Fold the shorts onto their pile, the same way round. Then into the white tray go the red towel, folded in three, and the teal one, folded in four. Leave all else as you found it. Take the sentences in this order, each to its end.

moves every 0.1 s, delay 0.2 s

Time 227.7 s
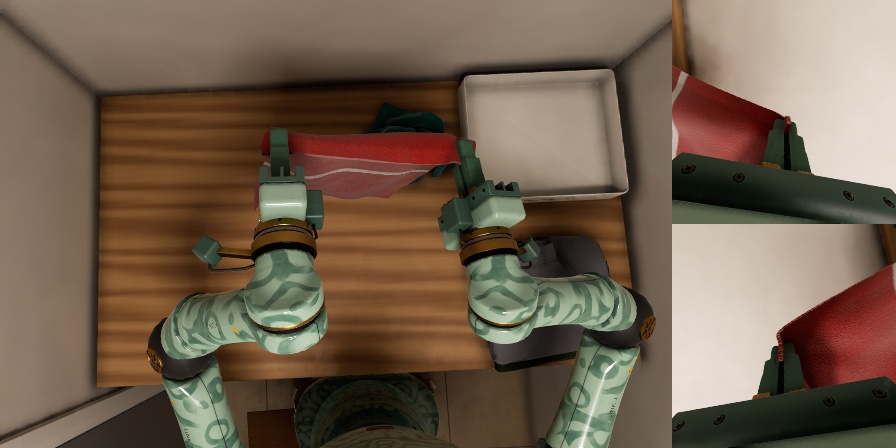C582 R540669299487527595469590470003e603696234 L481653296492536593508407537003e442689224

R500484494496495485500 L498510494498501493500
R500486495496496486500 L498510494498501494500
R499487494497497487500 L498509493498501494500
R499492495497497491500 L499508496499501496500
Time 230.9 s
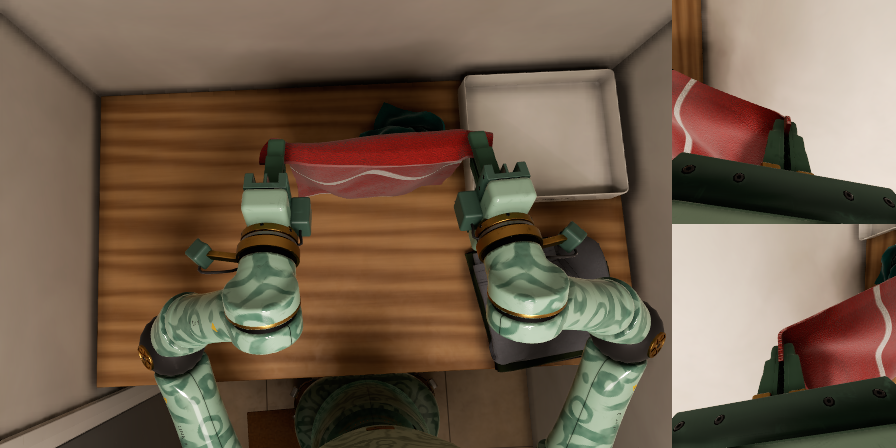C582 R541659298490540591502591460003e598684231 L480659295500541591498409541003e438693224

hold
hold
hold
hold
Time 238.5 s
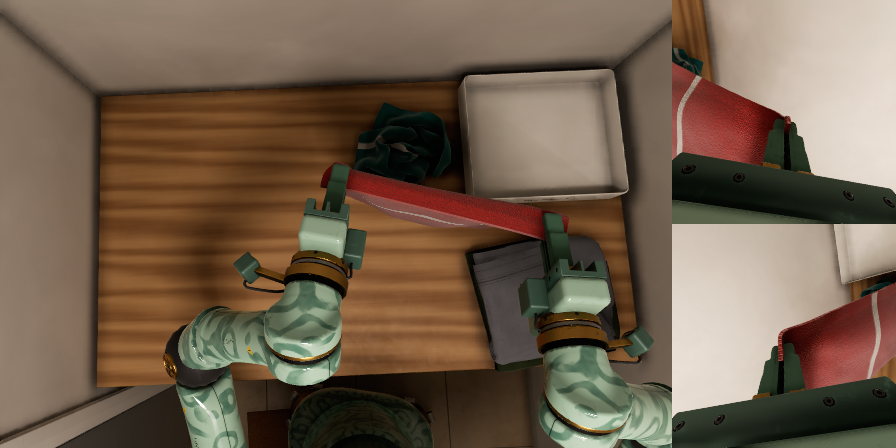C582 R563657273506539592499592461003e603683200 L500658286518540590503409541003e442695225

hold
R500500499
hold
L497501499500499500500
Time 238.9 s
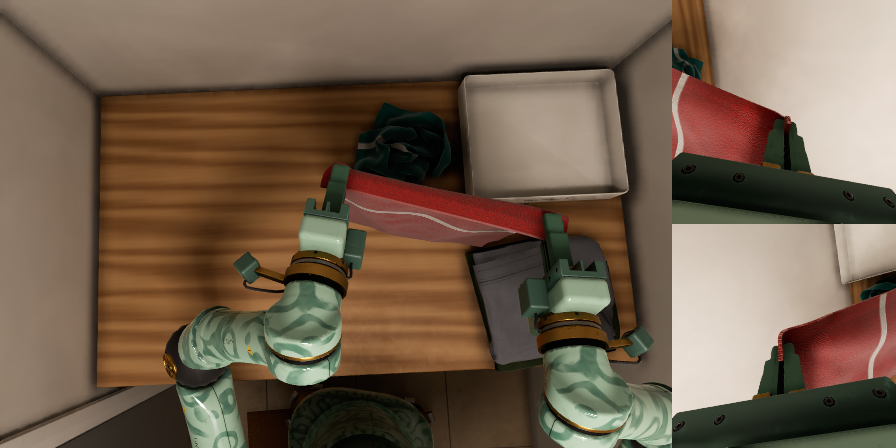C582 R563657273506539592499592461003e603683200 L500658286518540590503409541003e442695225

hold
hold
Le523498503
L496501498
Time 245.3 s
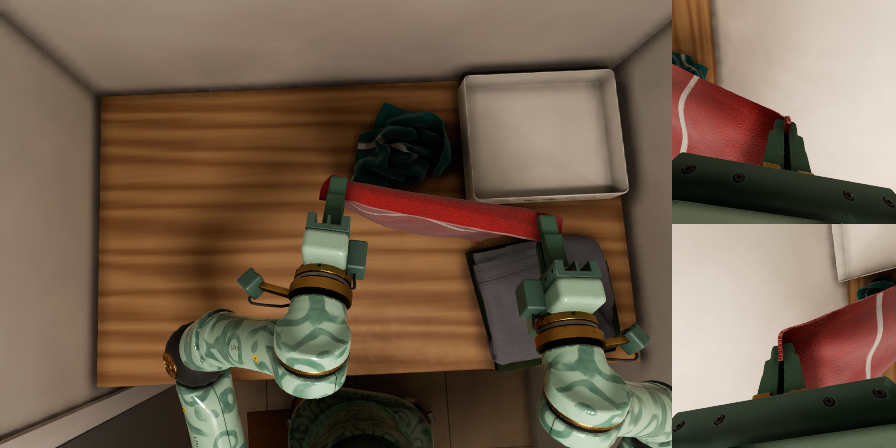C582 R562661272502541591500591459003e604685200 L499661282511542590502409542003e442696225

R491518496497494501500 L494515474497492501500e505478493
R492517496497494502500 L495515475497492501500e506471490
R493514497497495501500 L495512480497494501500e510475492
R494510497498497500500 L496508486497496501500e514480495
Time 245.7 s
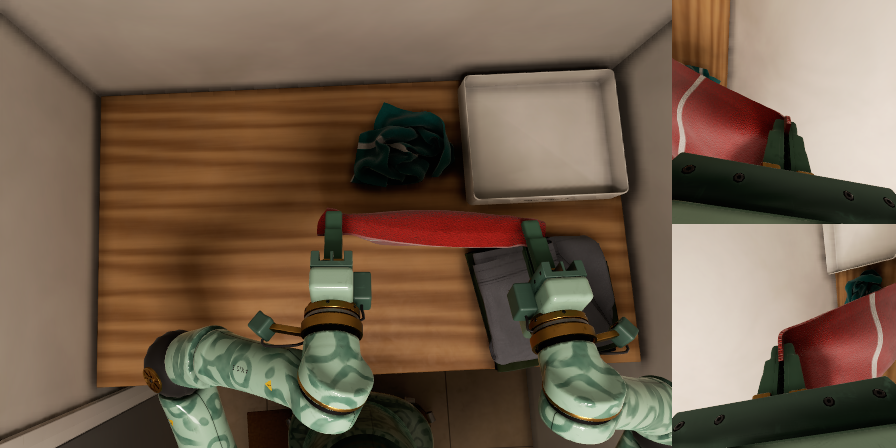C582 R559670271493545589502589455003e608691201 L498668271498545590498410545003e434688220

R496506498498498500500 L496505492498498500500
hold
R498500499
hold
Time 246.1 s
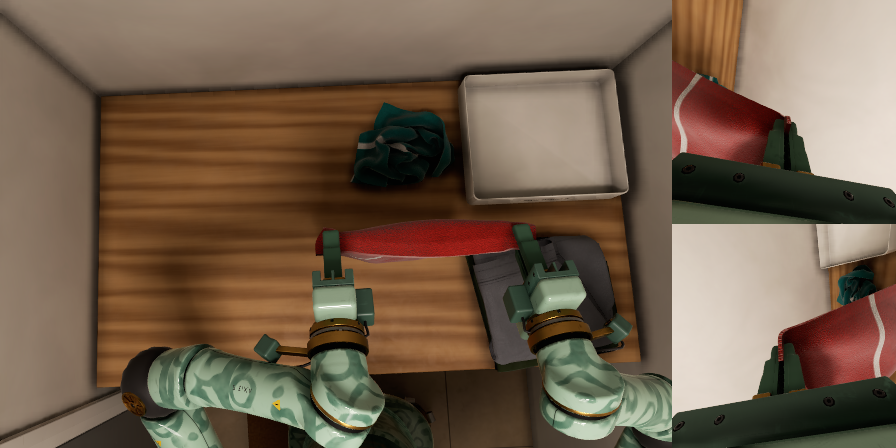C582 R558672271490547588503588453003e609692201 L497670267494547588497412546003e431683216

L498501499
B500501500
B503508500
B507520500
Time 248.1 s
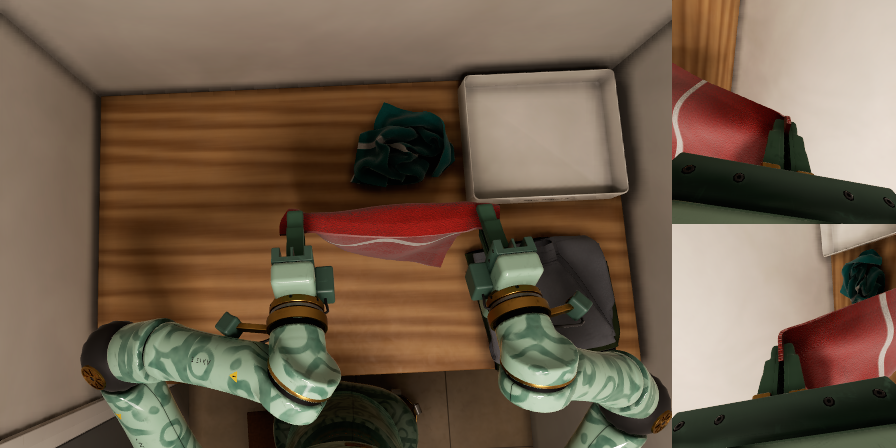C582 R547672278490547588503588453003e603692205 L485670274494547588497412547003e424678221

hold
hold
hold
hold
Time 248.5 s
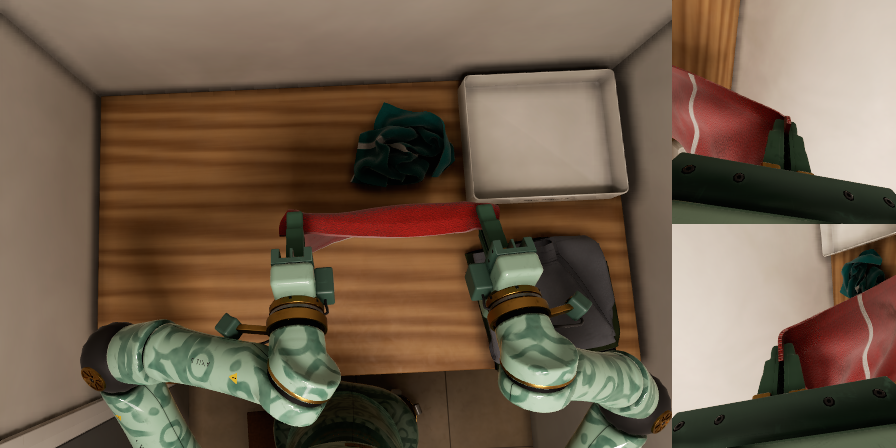C582 R546673278489547588503588453003e603692205 L485670274494547588497412547003e424678220

hold
hold
hold
hold
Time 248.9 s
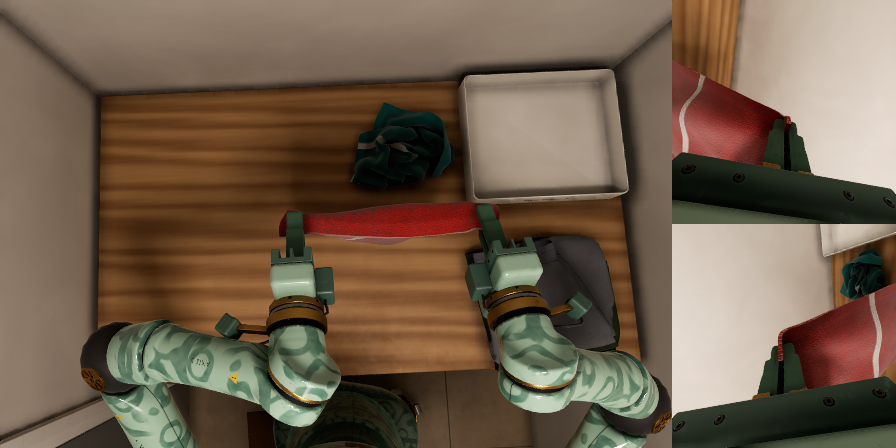C582 R546673278489547588503588453003e603692205 L485670274494547588497412547003e424678220

hold
hold
hold
hold
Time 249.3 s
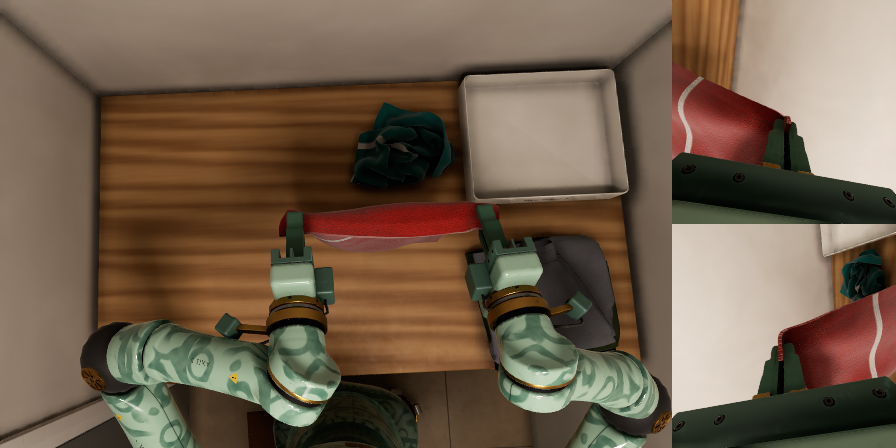C582 R546673278489547588503588453003e603692205 L485670274494547588497412547003e424678220

hold
hold
hold
hold
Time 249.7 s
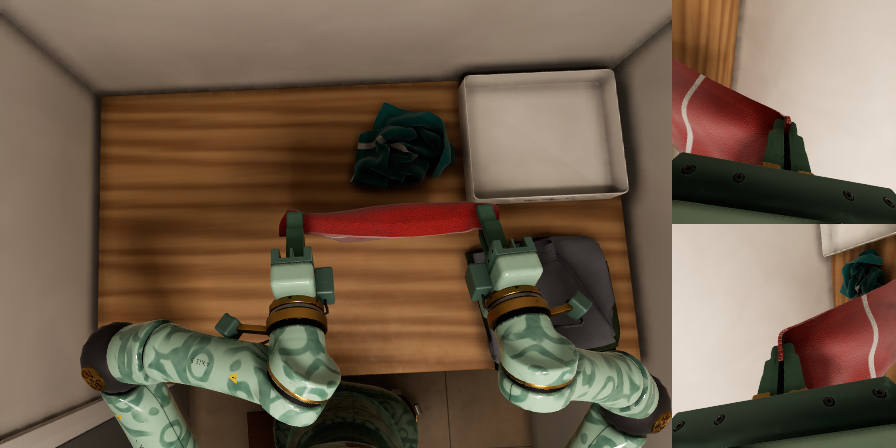C582 R546673278489547588503588453003e603692205 L485670274494547588497412547003e424678220

hold
hold
hold
hold
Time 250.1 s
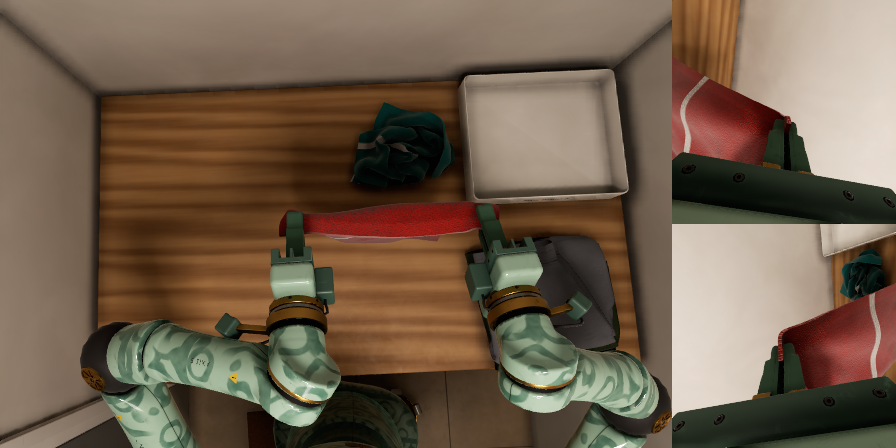C582 R546673278489547588503588453003e603692205 L485670274494547588497412547003e424678220

hold
hold
hold
hold
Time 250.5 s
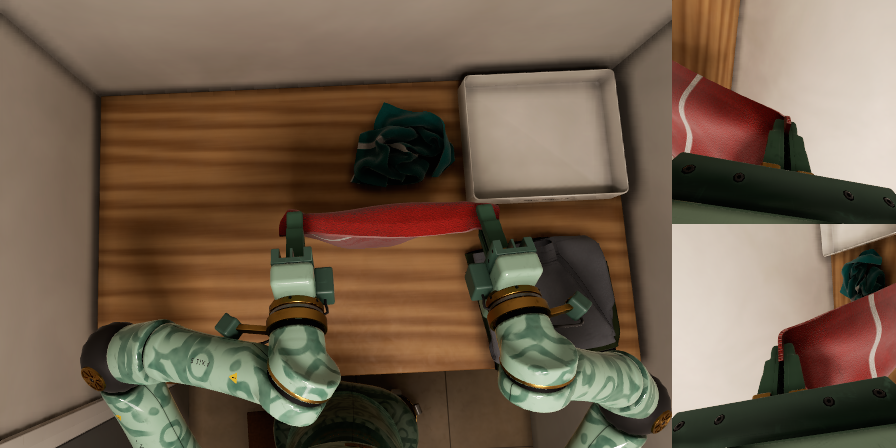C582 R546673278489547588503588453003e603692205 L485670274494547588497412547003e424678220

hold
hold
hold
hold
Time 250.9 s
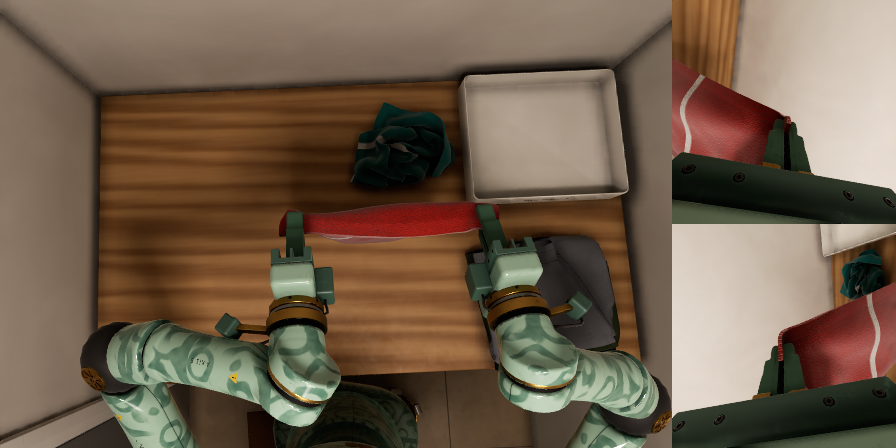C582 R546673278489547588503588453003e603692205 L485670274494547588497412547003e424678220

hold
hold
hold
hold
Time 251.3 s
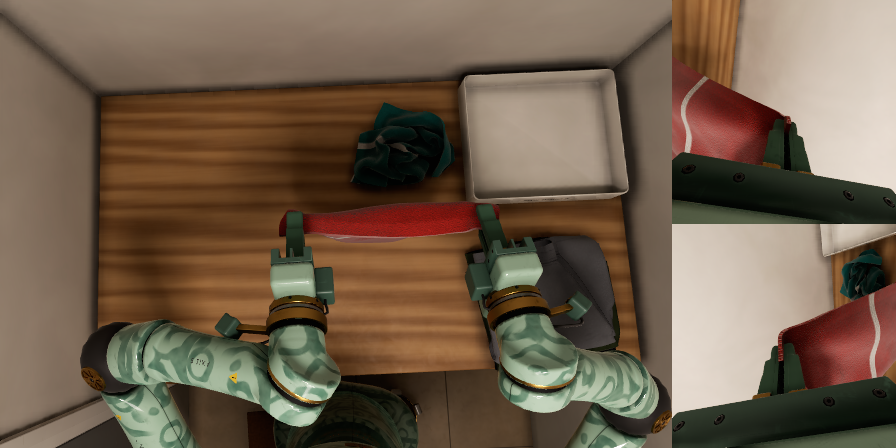C582 R546673278489547588503588453003e603692205 L485670274494547588497412547003e424678220

hold
hold
hold
hold
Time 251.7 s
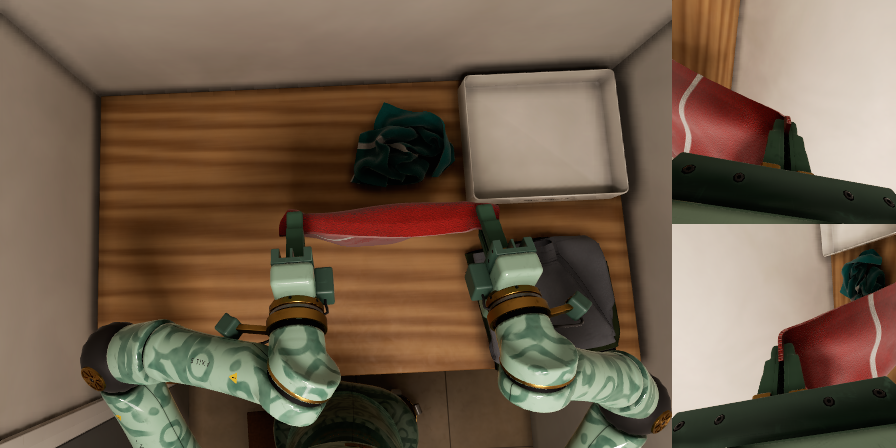C582 R546673278489547588503588453003e603692205 L485670274494547588497412547003e424678220

hold
hold
hold
hold
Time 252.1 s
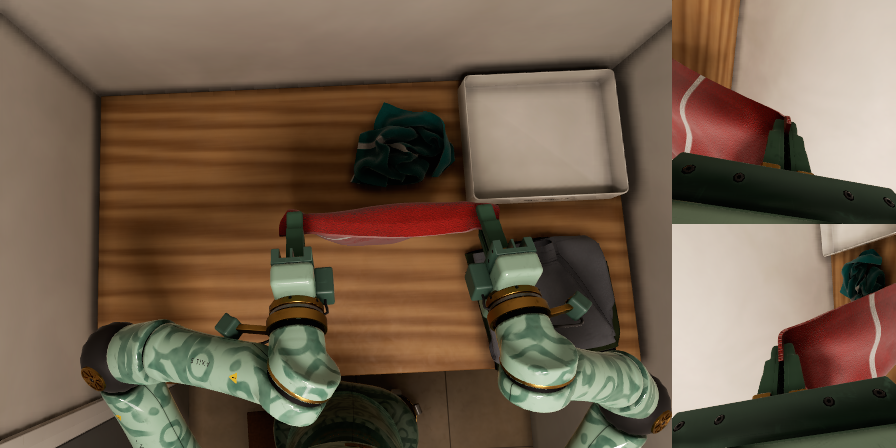C582 R546673278489547588503588453003e603692205 L485670274494547588497412547003e424678220

hold
hold
hold
hold
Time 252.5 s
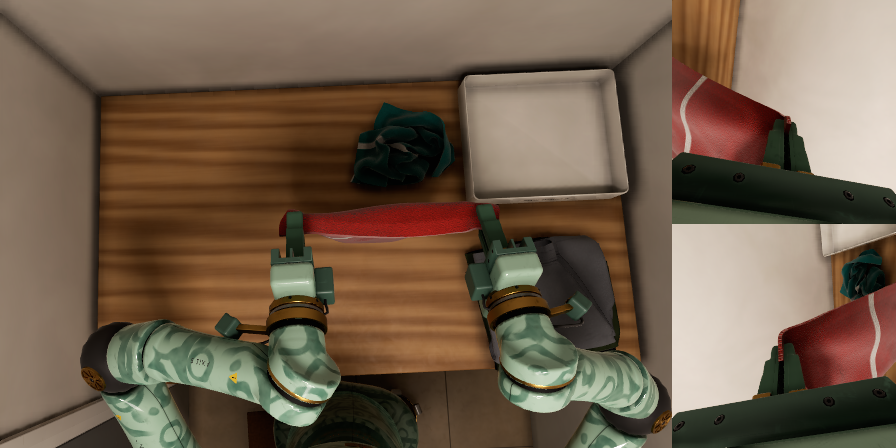C582 R546673278489547588503588453003e603692205 L485670274494547588497412547003e424678220

hold
hold
hold
hold
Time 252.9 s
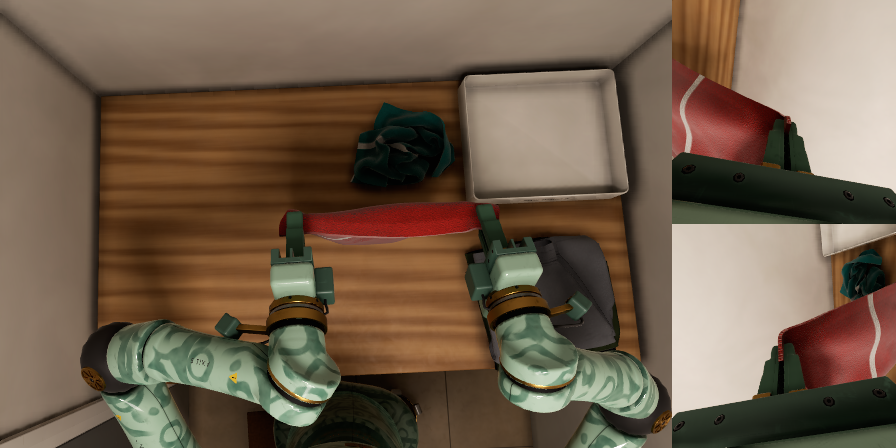C582 R546673278489547588503588453003e603692205 L485670274494547588497412547003e424678220

hold
hold
hold
hold
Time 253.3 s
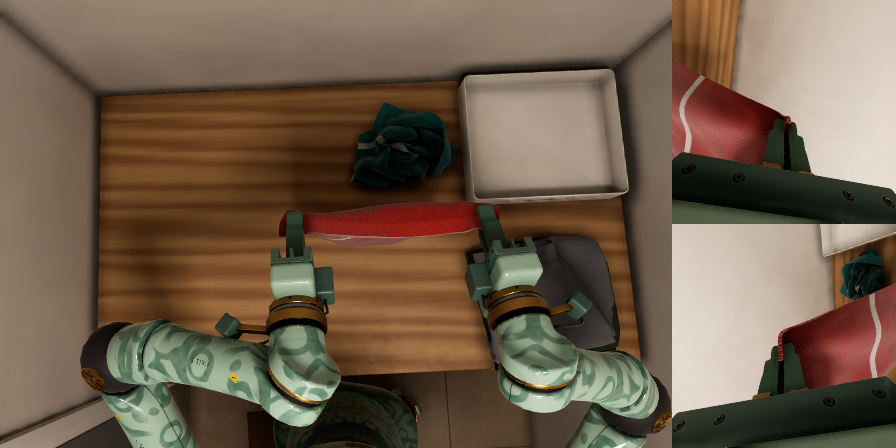C582 R546673278489547588503588453003e603692205 L485670274494547588497412547003e424678220

hold
hold
hold
hold
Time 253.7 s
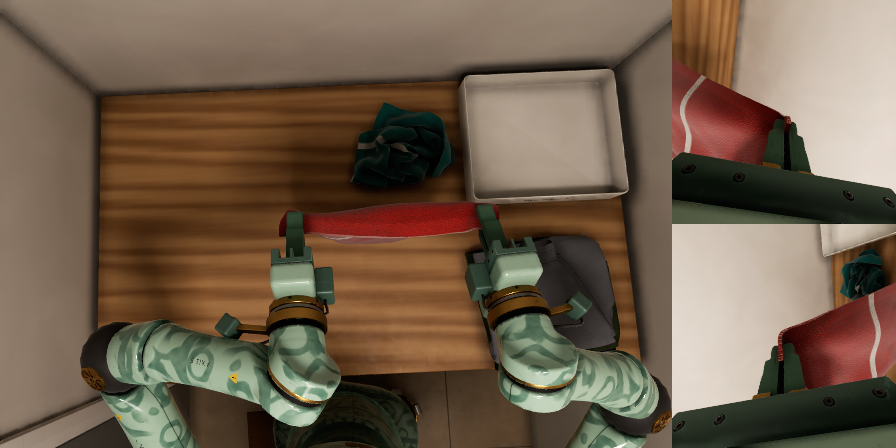C582 R546673278489547588503588453003e603692205 L485670274494547588497412547003e424678220

hold
hold
R498505497 L499504496
R497511498 L498511497e503519512
R495519500 L497519499e499520511
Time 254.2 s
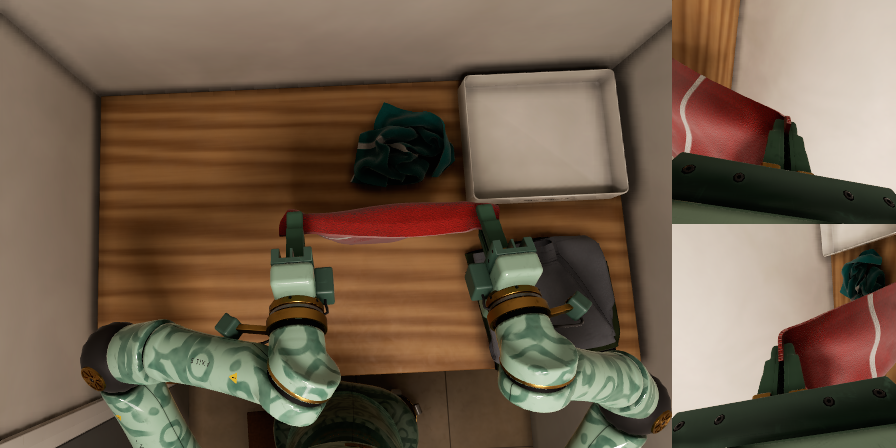C582 R546673278489547588503588453003e603692205 L485670274494547588497412547003e424678220

R494526501 L496526500
R494531502 L496531502
R495535504 L497535503
R497536505 L499536504
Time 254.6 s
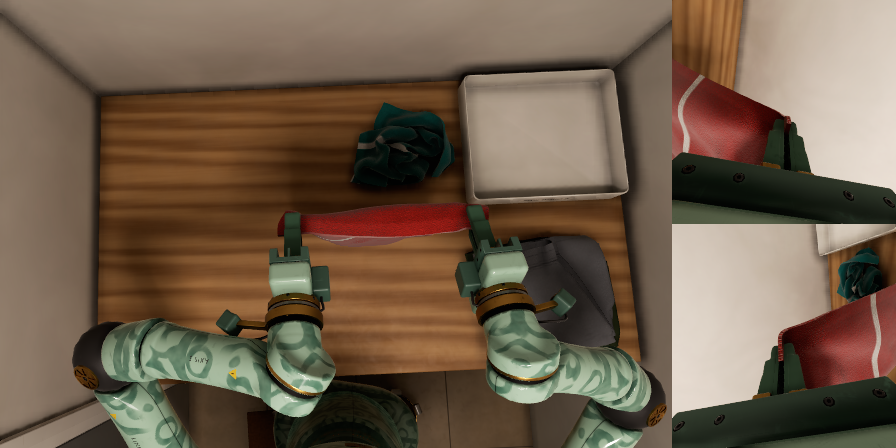C582 R545682279489547588503588453003e604697206 L483679275494546588497411546003e420681221

R499536506 L500536505499501499500
R499533510499500500500 L500533509
R497530517498500500500 L499530515498500500500
R497528525497500500500 L498528524497499500500
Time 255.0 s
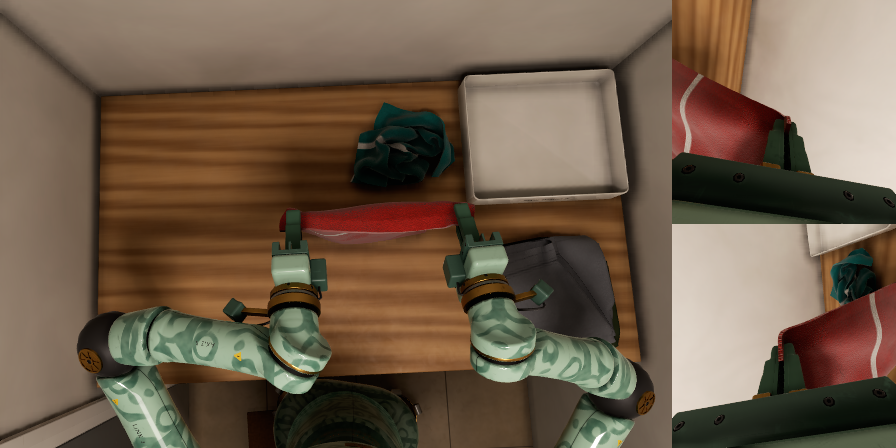C582 R544697282489547588503588453003e606707208 L483694278495547588497412547003e416691224

R497526530497500500500 L498526530497500500500
R497524531498500500500 L498524531498500500500e513540513
R497524530498500500500 L497524530498500499500
R498524523498500500500 L498525523498500499500
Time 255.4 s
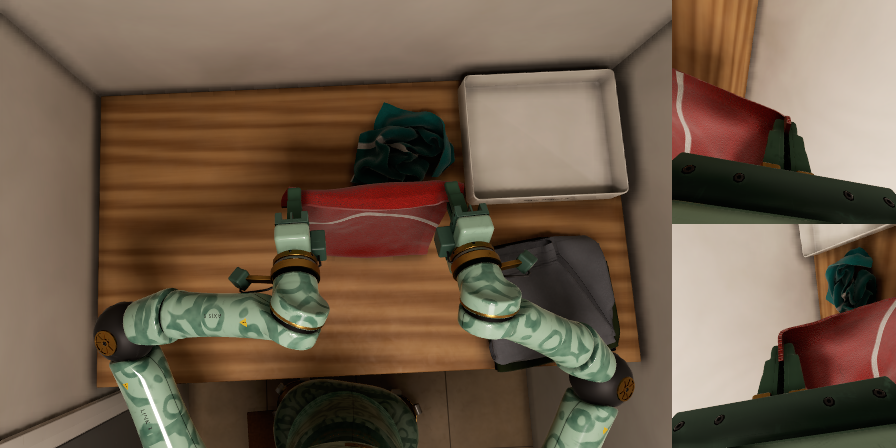C582 R543709294489551586503586449003e603715210 L482706290494551586497414551003e416702228

R499525513498500500500 L499525513498500500500
R500527498496500500500 L501527497496500500500
R501528484493500500500 L502528483493500499500
R501530473491500499500 L502529473491500499500
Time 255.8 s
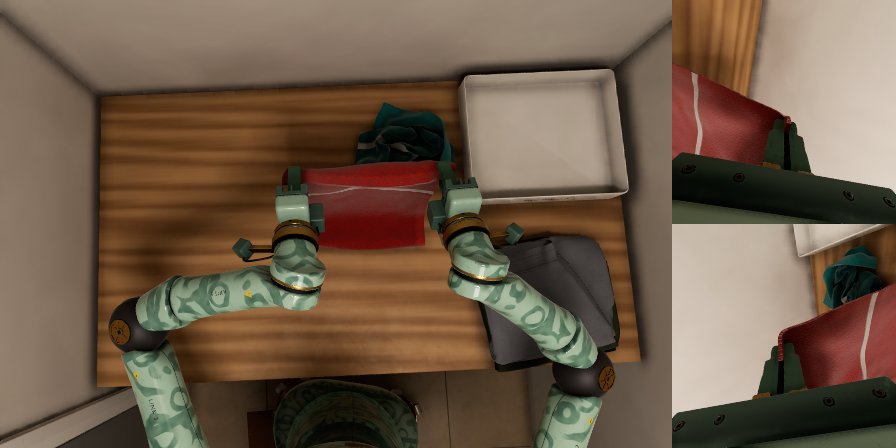C582 R542719304490553584503585447003e598720212 L481717300494553584497415553003e418712230

R501529469491500499500 L502529468491500499500
R501529469491500499500 L503529468491499499500
R501529469490500499500 L503528468490499500500
R501528469490500499500 L503527468490499500500
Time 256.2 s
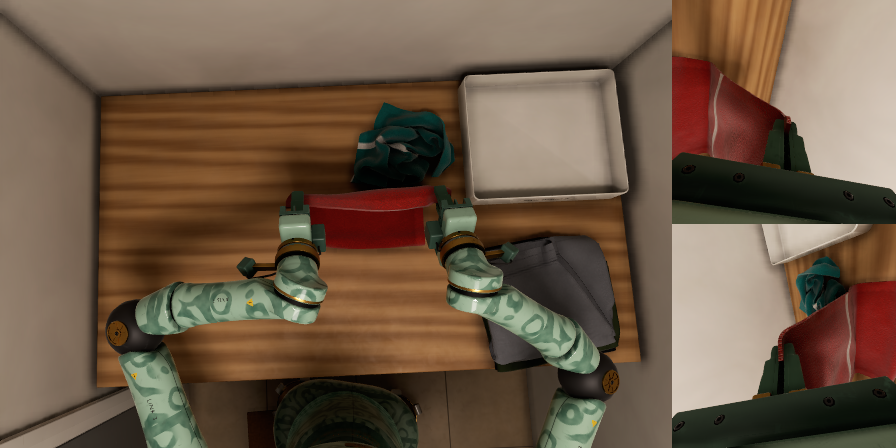C582 R543732294490562578504578438003e602725210 L482729290495562578496422562003e415716229

R501527468491500500500 L503526468491499500500
R501526468491500500500 L503526468491499500500
R502527468490500499500 L503526468490500500500
R501526468490500499500 L504525468490500500500
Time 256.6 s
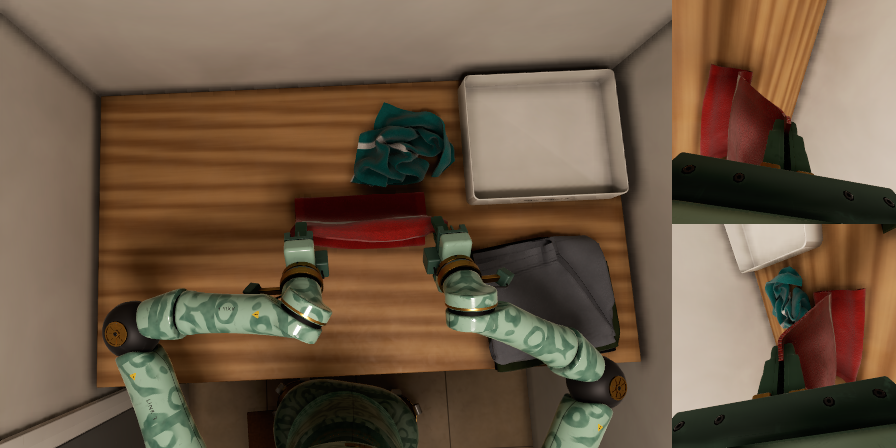C582 R544744281490571569504570429003e607729207 L482741278494572569495430572003e414716228

R501526468491500499500 L503525467491499500500
R501526468491500499500 L503525467491499500500
R502525469490500499500 L504526468490499500500
R501526469489500499500 L504527468489500500500
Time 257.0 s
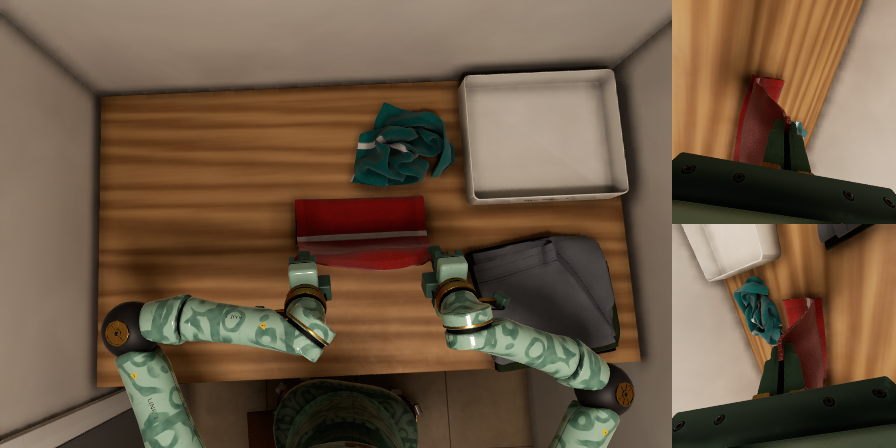C582 R545755269491580560505560420003e611731204 L483752265493580560495440580003e413716228

R501525470488500499500 L504527468488500500500
R500525470487500499500 L503527467487500500500
R501524471487500499500 L503526468487499500500
R501525471487501499500 L503527468487499500500
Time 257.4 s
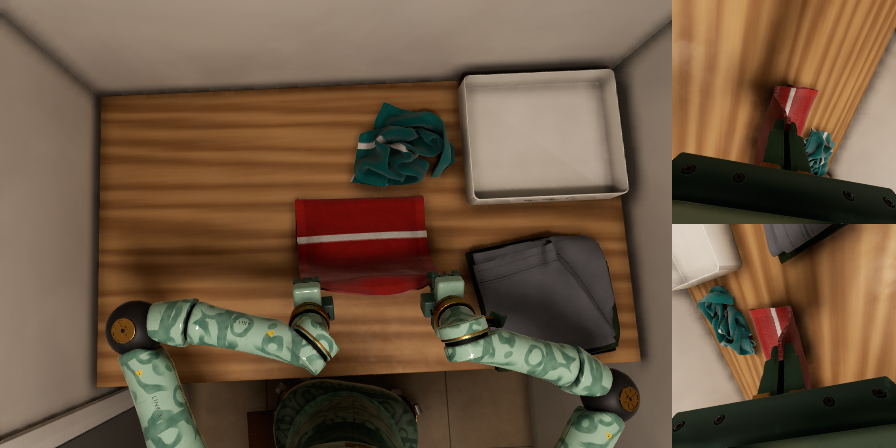C582 R546766257492588547506547412003e614733201 L484764253493588546494453588003e414718228

R501524471487501499500 L503527468487500501500e507526502
R501523471486500499500 L503527468486500501500
R501524471486500499500 L503527468486499500500
R501524471487500499500 L503526469487499500500
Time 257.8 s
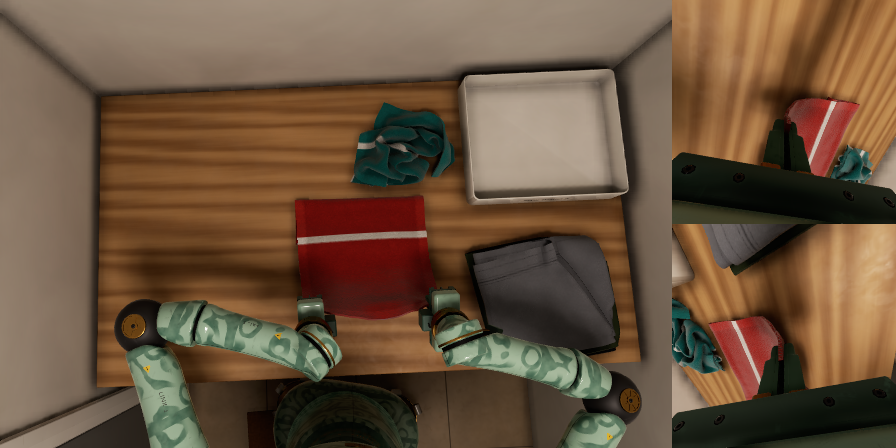C582 R546776245494595529506530405003e616734200 L485775240492595529494471595003e416723229

R501525470487500499500 L503527468487500500500
R501525470486500499500e497519496 L503527469486500500500
R501526470486500500500e495519496 L503527469486500500500
R501525472487500499500 L502525471488500500500
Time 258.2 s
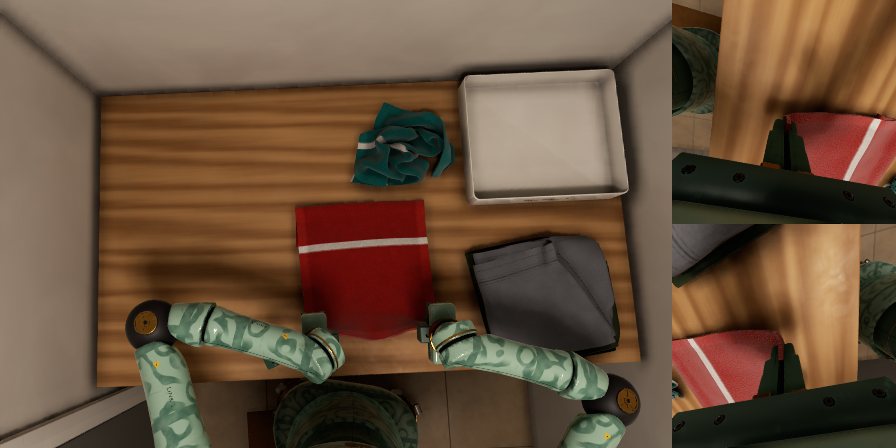C582 R547786233495599510506511401003e617737198 L486787228491599510494490599003e418730229

R501522475489500499500 L502522474489500500500
R500517481492500499500 L502516481491500500500
R500512487495500500500 L501511487494500500500
R500506492497500500500 L501506492
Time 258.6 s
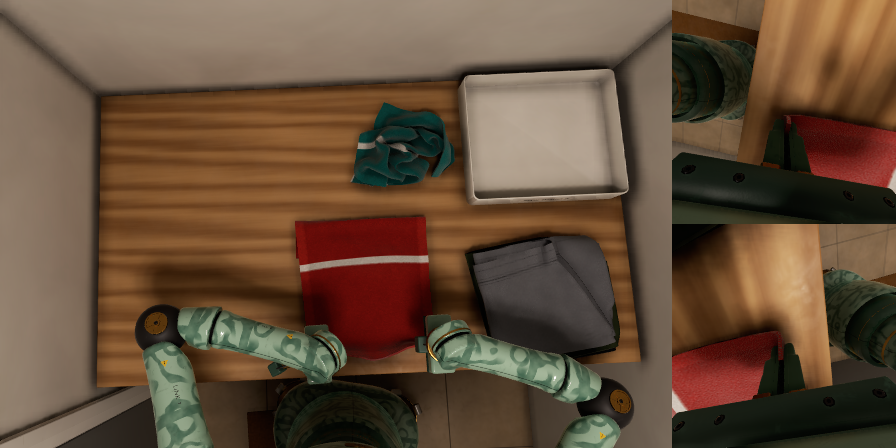C582 R548797222496600492506492400003e617743195 L487797216491599491494508599003e419740227

hold
hold
hold
hold
hold
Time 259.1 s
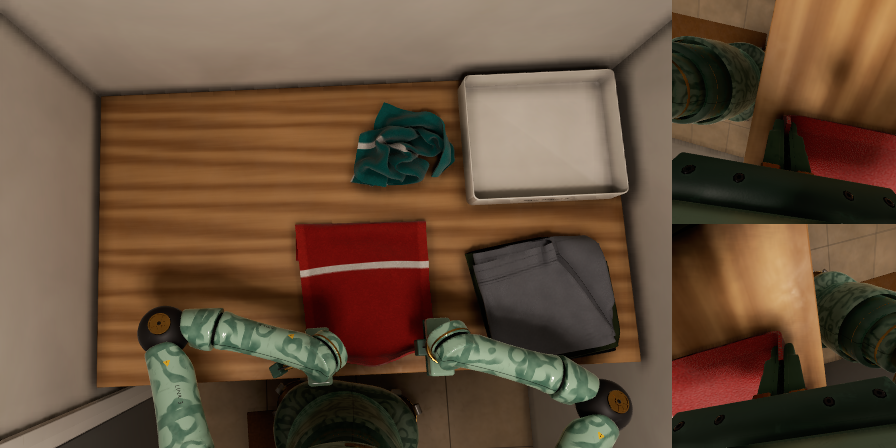C582 R548798220495599489506490401003e617744195 L487798215491599489493511599003e419742226

R501500499 L502500498e504507499
R503500499 L504500499
L504500499
hold
R500501498
hold
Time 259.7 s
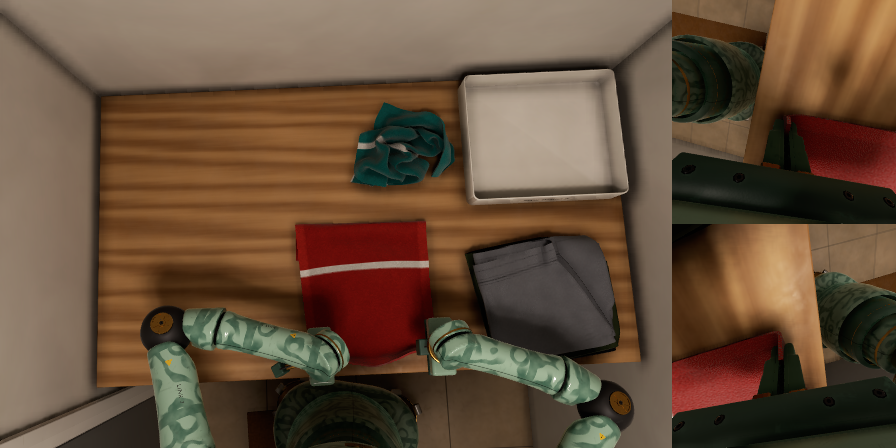C582 R549798221495599489506490401003e618744195 L488798215491599489493511599003e420742227

hold
R499500498500500500510 L500501498500500500510
R499500497500500500505 L500501496500500501505
R500500495500500500510 L501500494500500501511
R500500493 L501500493
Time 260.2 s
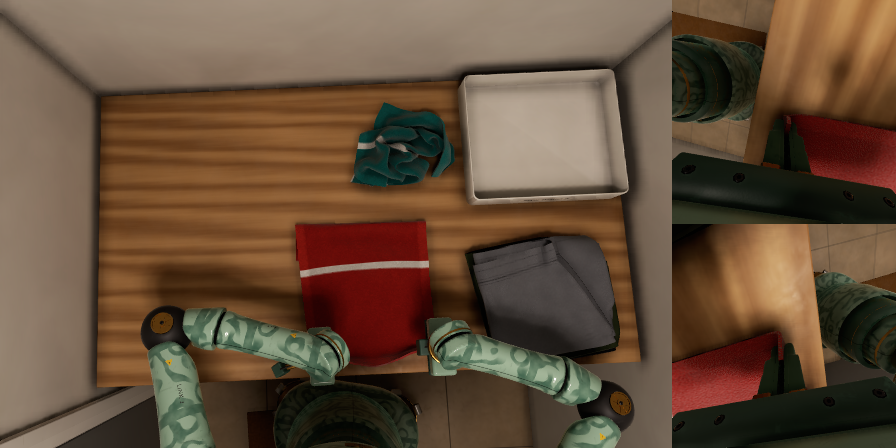C582 R549799220495599489506490401013e618744194 L488798215491599489493511599011e420742227

R500499493500500499516 L501499493500500500520
R500497495501500499500 L501497494501500499500
R500493497502500498514 L501492497502500498513
R499483498502499497500 L500483500503500498500
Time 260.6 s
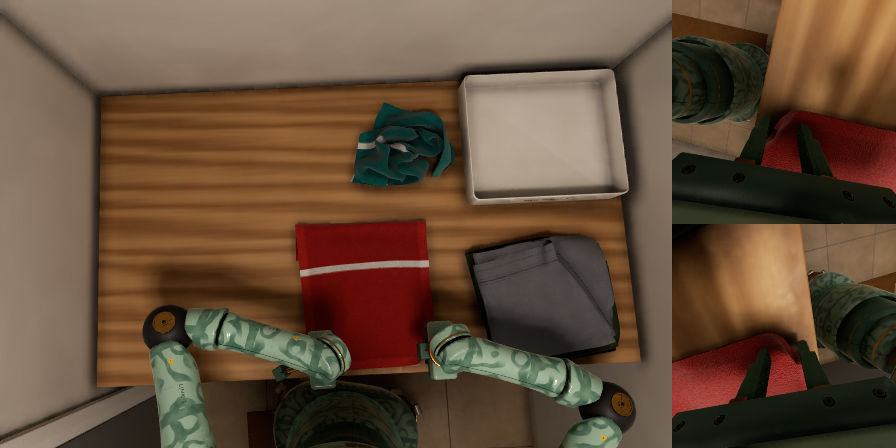C582 R549798219496599489506489401036e618743194 L488798213490599489493511599037e421742227

R498475501503499496504 L500475503503500497504
R494474511505500497500 L502474514505500496500
R490478520506500499500 L504478524506500495500
R489484523505500500500 L505484527505500496500
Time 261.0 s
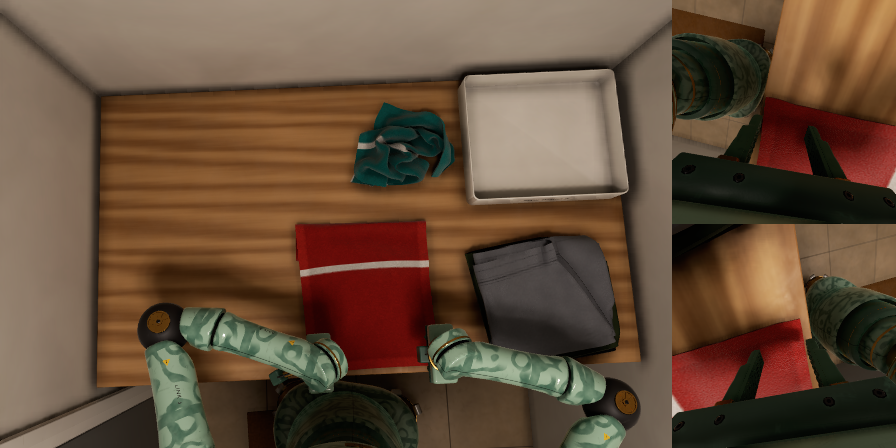C582 R549790219500600493506494400054e617736198 L488790214494600493494507600054e419735228

R491489520503500500500 L504490524504500497500e498505498
R494495511502500500500 L503495514
R497498502501500500503 L501499503501499499503
R499500498
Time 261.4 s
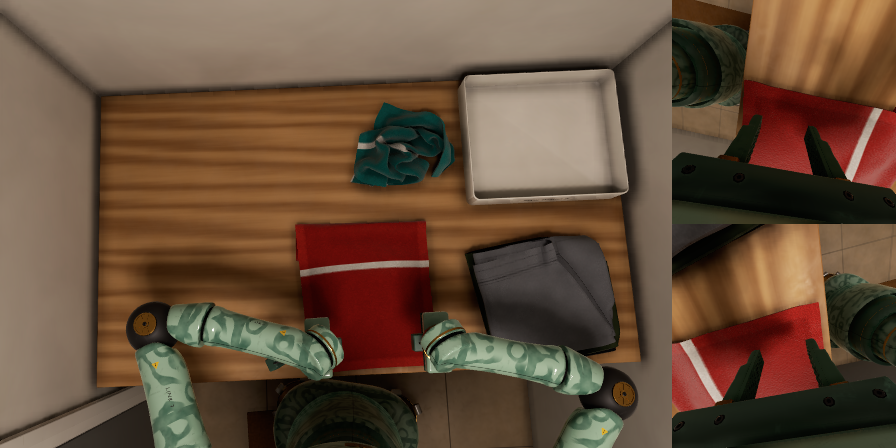C582 R545784229500600499506499400054e613732202 L490784225500600499494501600054e417733228

hold
hold
hold
R500503509 L500504507
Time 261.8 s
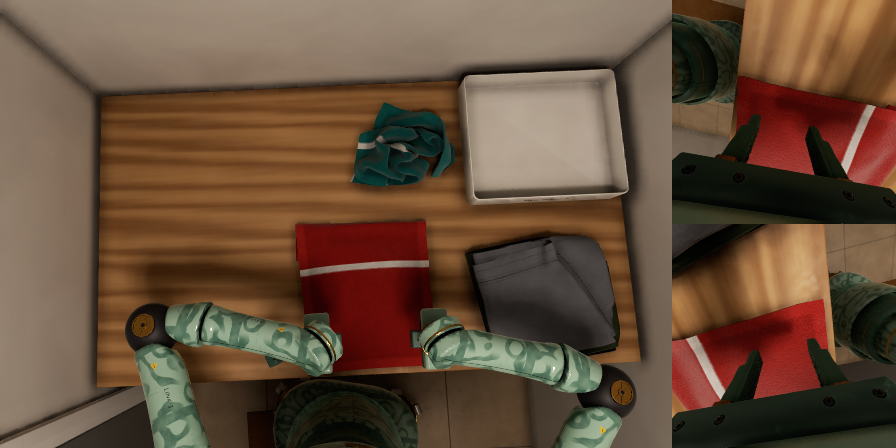C582 R545784229500600500506500400057e613732203 L490784226500600500493500600057e416733228

R501507520e489517504 L498508517
R501513532 L496513528
R501517537 L495517532
R501520531 L495520527
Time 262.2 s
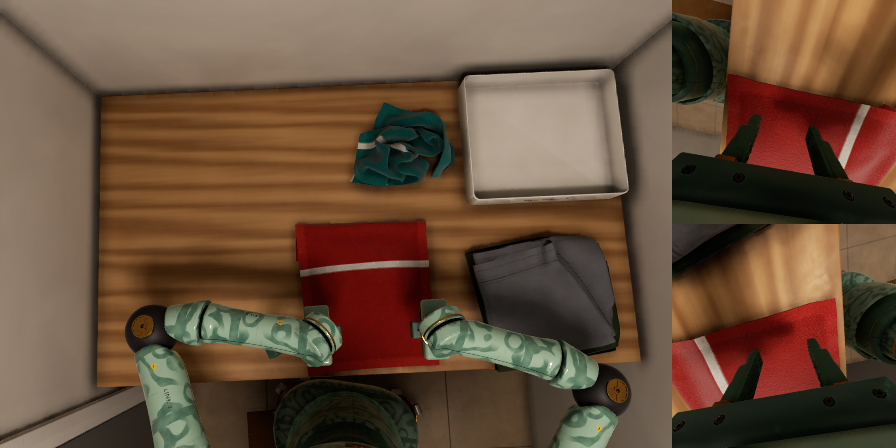C582 R545787237500600499506499400057e610736203 L489787233500600499493501600057e415736227

R500521520 L496521517
R500522508 L498522507
R500522501 L500523501
R500519499 L501520499
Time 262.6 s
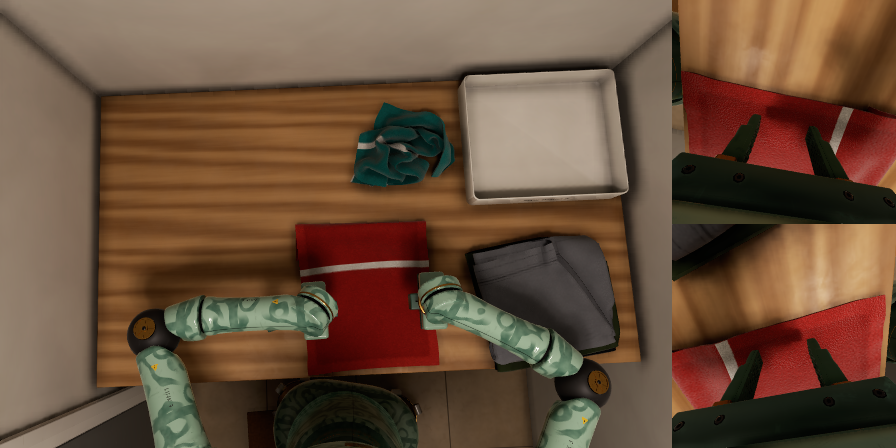C582 R546796247501600499506499400057e606742204 L488796241500600499493501600057e415742224

R499515499 L500515499
R499510499 L500509498501501500500
R499507498 L500507498
R500504498501500501497 L500506498500500500497
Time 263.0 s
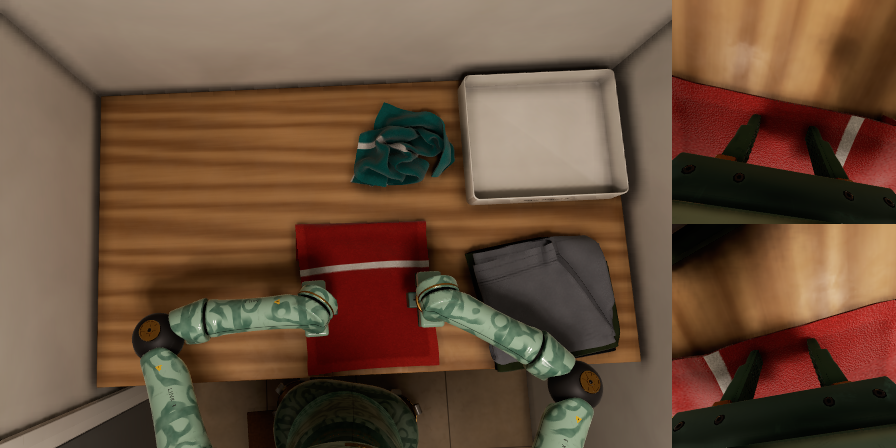C582 R546802247501600499506499400057e606746203 L488802241500600499493501600057e415746223

L500506498500500500509
hold
hold
hold
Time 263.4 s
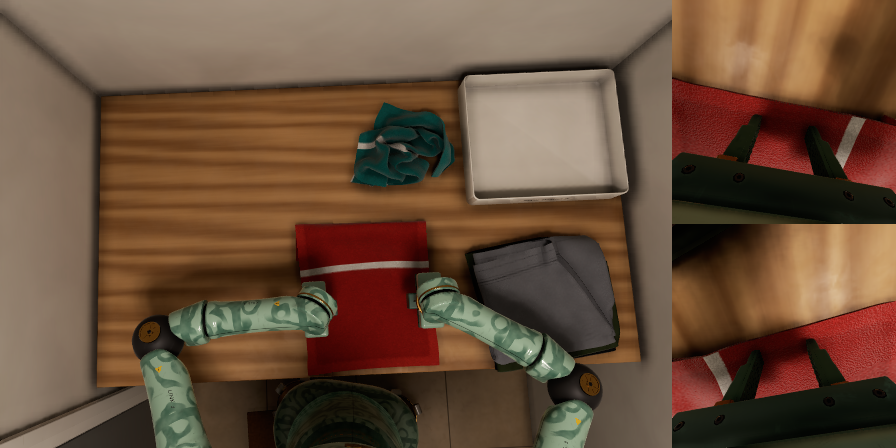C582 R546803247500600501506501400055e606747202 L488802241501600500494500600056e415747223

hold
R500504499500500499493 L500505498500500501492
R500504499500500499490 L500504498500500501490
R500503499500500500493 L500504498500500500492
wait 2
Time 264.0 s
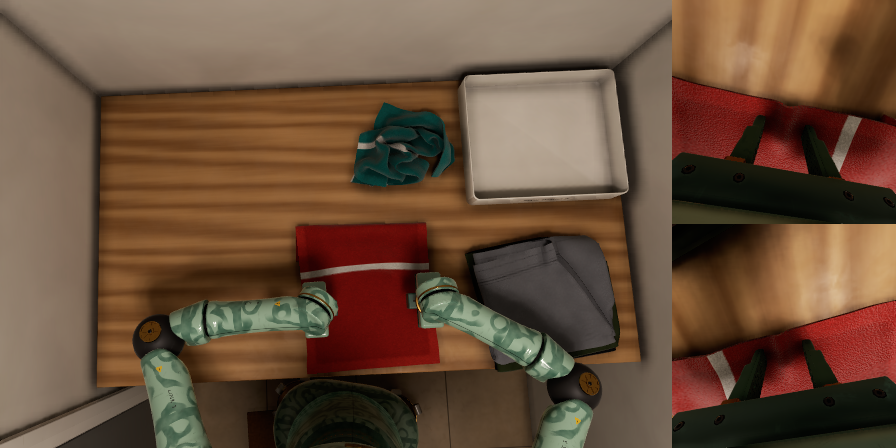C582 R546803247500600500506500400042e606747203 L488802241500600500494500600041e415747223

R500503498500501500492 L500504499500500501493
hold
R499503499499500500493 L500504499500500500492
hold
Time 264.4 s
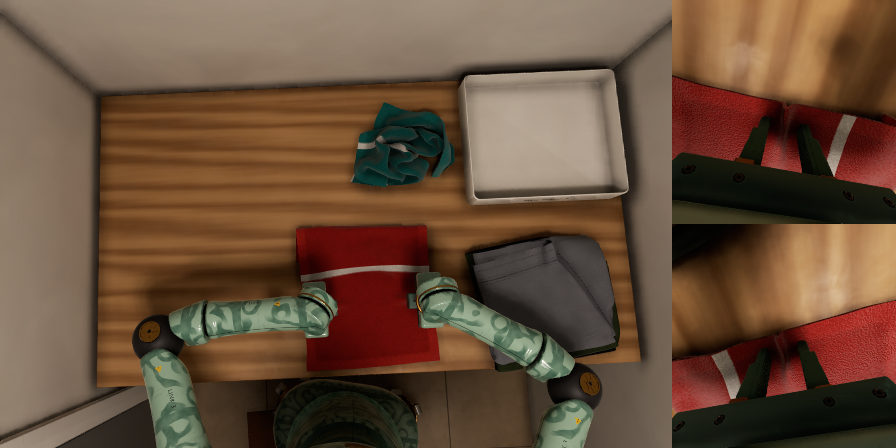C582 R546803247500600501506501400034e606747202 L488802241500600500494500600035e415746223

R500503499500500500492 L500504498500500500492
Le508509500
R500503498500500500492 L500503498499500500492
hold
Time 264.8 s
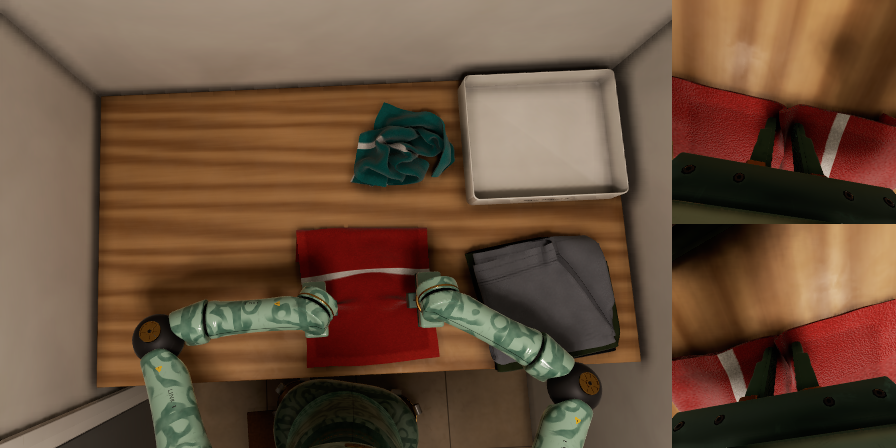C582 R546803247500600500506500400021e606747203 L488802241500600500494500600021e415747223

R500503498500500500493 L500504498500500500493
R500503498500500500493 L500503498500500501493
hold
hold
